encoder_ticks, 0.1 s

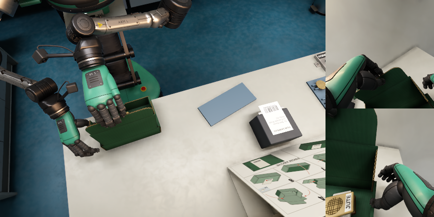R joints 64 42 -60 99 41 -58 76, 615 -91 937, 15 46 -88, 98 -21 6, 63, tips 15 8 124, 21 86 125, 4 85 126, -13 86 121, -28 89 109. L joints 86 16 -64 89 25 -86 60, 636 -4 1106, 37 1 -93, -93 -3 -37, 1, tips 15 -39 125, 21 -55 126, 4 -55 126, -12 -57 122, -27 -56 109. Torso joints 250. Base. Camera 844 94 1565, -39 10 -92, 29 96 -2
2773,2525,1362,3172,2514,1387,2907,63,15,8,124,21,86,125,4,85,126,-13,86,121,-28,89,109,3025,2235,1322,3063,2333,1072,2735,1,15,-39,125,21,-55,126,4,-55,126,-12,-57,122,-27,-56,109,250,0,0,2048

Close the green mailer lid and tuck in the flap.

2758,2524,1350,3167,2483,1402,2914,66,0,6,123,21,86,125,4,86,126,-13,86,121,-28,88,109,3025,2235,1320,3060,2328,1078,2735,0,17,-55,119,20,-48,123,4,-52,124,-12,-53,121,-27,-53,109,250,0,0,2048
